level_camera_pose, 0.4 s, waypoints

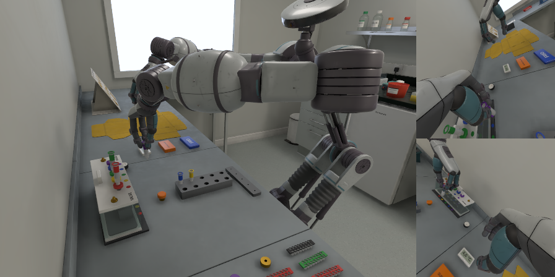R -272 298 1092, 0 100 0, -72 0 -70, 52, tips 21 22 153, 33 94 154, 9 95 154. L -210 351 765, -1 100 0, 73 1 -68, 3, tips 22 -46 152, 34 -69 155, 9 -70 154. Base. Camera 544, 0 40 92, 100 -1 0
R432575523500600500428500430052t500500500i500500500m500500500 L448588441499600500573501432003t500500500i500500500m500500500 B500500500

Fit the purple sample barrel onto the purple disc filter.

Rm500499500 L426582437499600497575499434000t500491498i498506498m500504498
